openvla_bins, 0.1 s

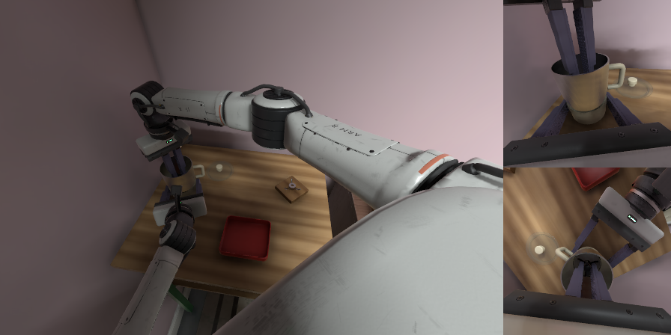R -226 25 648, 0 69 72, -72 50 -48, 17. L -226 62 686, -25 -35 90, 96 -20 19, 85. Base. Head -35 46. Camera 561, 0 -69 -72

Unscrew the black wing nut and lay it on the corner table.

128 128 128 128 128 128 0 128 128 128 128 128 128 150 128 128 128 128 128
